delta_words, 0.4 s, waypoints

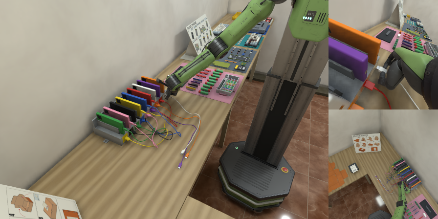R 8 760 1060, -29 95 12, 41 1 91, 4, tips 19 33 106, 18 59 108, 7 45 62, -10 43 55. Base. Camera 789, -2 63 78, 100 2 0

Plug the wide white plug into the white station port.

R right 3 up 22 near 1 tipaway 2 cw 1 tipright 7 close 4t501511494i502489494m500500500r500500500
